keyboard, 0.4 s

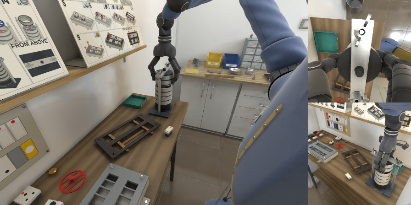R 50 287 738, 1 100 0, 94 -1 -35, 81, tips 0 -54 176, 15 50 178, -15 50 178. Base. Camera 1279, 0 51 86, 100 1 0

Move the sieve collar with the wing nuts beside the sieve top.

> d9 r17 s5 q1 x15
